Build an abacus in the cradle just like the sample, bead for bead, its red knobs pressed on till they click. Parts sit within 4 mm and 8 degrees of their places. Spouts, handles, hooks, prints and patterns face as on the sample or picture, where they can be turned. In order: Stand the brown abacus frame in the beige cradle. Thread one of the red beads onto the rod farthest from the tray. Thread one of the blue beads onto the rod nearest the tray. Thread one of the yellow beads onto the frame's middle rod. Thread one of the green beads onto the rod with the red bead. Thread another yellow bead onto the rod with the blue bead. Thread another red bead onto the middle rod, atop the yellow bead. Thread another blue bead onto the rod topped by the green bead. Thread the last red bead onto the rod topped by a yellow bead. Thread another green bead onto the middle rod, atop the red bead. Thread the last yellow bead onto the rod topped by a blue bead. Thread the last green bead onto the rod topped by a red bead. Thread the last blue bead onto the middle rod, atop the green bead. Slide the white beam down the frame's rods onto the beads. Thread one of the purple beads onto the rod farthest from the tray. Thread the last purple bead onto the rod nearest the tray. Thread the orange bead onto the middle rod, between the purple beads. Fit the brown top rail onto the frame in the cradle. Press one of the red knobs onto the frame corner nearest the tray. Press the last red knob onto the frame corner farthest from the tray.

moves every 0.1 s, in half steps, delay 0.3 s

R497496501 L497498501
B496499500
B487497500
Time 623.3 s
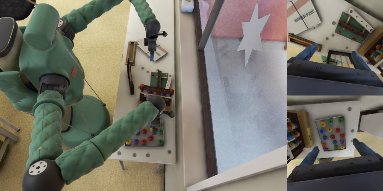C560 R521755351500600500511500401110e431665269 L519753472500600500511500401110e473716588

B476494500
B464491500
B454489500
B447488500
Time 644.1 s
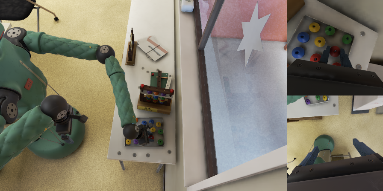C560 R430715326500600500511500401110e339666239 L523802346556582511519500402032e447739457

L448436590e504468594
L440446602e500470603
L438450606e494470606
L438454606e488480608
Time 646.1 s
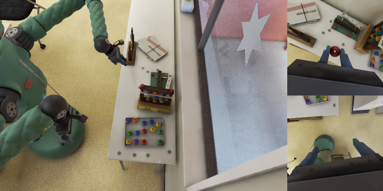C560 R429715326500600500511500401110e339667238 L480757459557582511519500402032e409713569

L510494628e411516561
L513494630e416518552
L514496628e418524548
L513496625e425518538
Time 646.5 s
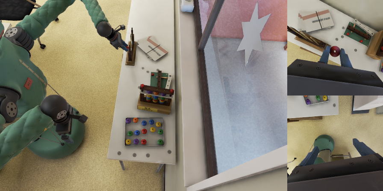C560 R430715326500600500511500401110e339668238 L481755488556582510518500402032e387716588

L513502616
L513506600
L509514580
L506522555
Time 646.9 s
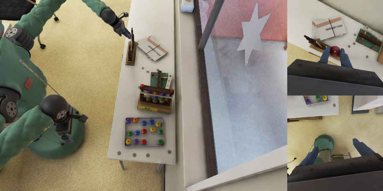C560 R429715326500600500511500401110e339668238 L484754516556582510519500402032e368720599

L504524533
L500520513
L497514501
hold
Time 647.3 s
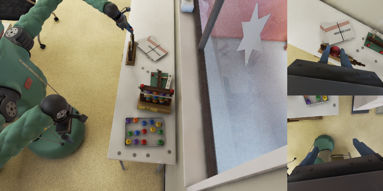C560 R429715327500600500511500401110e339668238 L486759531556582510519500402032e358724604

hold
hold
hold
hold
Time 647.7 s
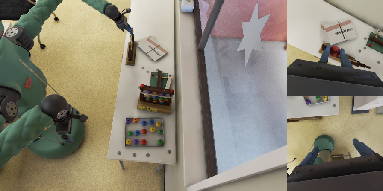C560 R430715327500600500511500401110e340668238 L486762532556582511519500402032e356725604

L499498497
hold
L499496497
hold
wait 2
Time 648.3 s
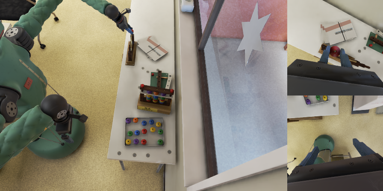C560 R430715327500600500511500401110e339668238 L487762532556582511519500402032e357725604

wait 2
L497504501
L497512501
L497516501e505502498
L498522499e505498498
L498540499
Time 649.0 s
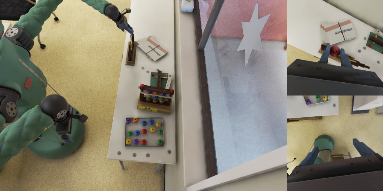C560 R430715327500600500511500401110e339668238 L487762532556582511519500402032e357725604

L500556500
L499570502
L497580501
L497580501
